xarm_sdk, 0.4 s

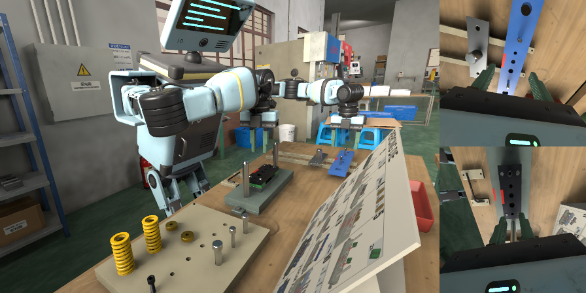R 423 -60 162, 0 0 -100, 97 26 0, 26. L 586 333 97, 0 0 -100, 100 9 0, 72. Base. Camera 784 -653 377, -64 71 -28, 75 66 -6
right.set_servo_cartesian([423.3, -60.4, 162.1, 179.8, 0.0, 105.1])
right.set_gripper_position(205)
left.set_servo_cartesian([586.5, 333.1, 97.0, -179.9, -0.1, 95.1])
left.set_gripper_position(556)
base.move(0.0, 0.0, 0.0)

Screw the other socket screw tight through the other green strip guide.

right.set_servo_cartesian([434.1, -155.7, 175.0, 180.2, 0.4, 111.3])
left.set_servo_cartesian([586.5, 333.0, 97.2, -180.0, -0.1, 95.1])
